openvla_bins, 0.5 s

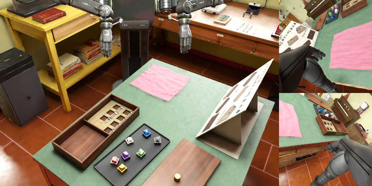R -163 -232 1318, 0 76 65, 2 65 -76, 81, tips 13 -10 103, 18 89 104, 3 90 105, -11 90 102, -24 88 86. L 230 -256 1328, 0 76 65, -2 -64 76, 81, tips 13 10 103, 18 -89 104, 3 -90 105, -11 -90 102, -24 -88 86. Base. Camera 1630, 0 -77 -64

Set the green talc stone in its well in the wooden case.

128 128 128 128 128 128 255 128 128 128 128 128 128 128 128 128 128 128 128 128 128 128 128 128 128 128 128 128 255 128 128 128 128 128 128 128 128 128 128 128 128 128 128 128 166 19 174
